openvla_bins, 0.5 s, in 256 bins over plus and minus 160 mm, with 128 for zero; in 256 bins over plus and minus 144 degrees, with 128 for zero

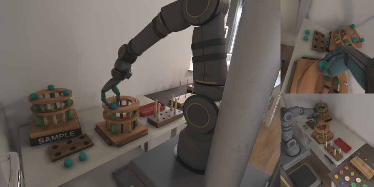R -116 43 659, 19 92 36, -98 20 2, 21, tips 13 22 104, 20 56 105, 5 56 105. Base. Camera 442, 3 -94 -34

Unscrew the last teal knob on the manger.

128 128 127 129 76 109 19 128 128 128 128 128 128 128 128 128 128 128 128
